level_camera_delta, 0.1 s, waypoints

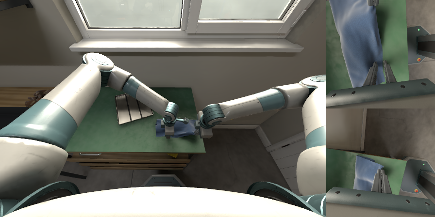R 207 625 292, 0 99 14, -1 14 -99, 1. L 32 671 301, 0 100 0, 0 0 -100, 23. Base. Head 0 52. Camera 689, 0 79 61, 100 0 0

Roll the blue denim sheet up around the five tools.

R500500500500500500499 L500503500500500499500 B500500500 E501500
